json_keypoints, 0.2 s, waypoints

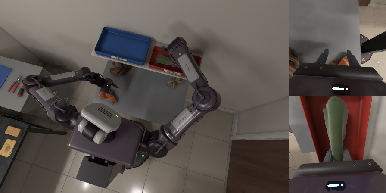R 591 -216 1133, 15 0 -99, 99 0 15, 27. L 371 164 872, -2 -57 -82, -100 2 1, 60. Base. Camera 66 -163 2041, 27 8 -96, 27 -96 0
{"right": {"points": [573.0, -215.9, 1251.3, 567.8, -215.6, 1129.0, 614.8, -215.4, 1136.3]}, "left": {"points": [373.0, 232.7, 971.1, 331.1, 165.3, 872.6, 411.0, 163.7, 872.1]}, "base": [0.0, 0.0, 0.000]}

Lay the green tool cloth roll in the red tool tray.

{"right": {"points": [572.0, -215.9, 1245.0, 567.4, -215.7, 1123.1, 610.5, -215.6, 1129.3]}, "left": {"points": [373.0, 232.5, 971.2, 331.1, 165.1, 872.8, 411.1, 163.5, 872.3]}}
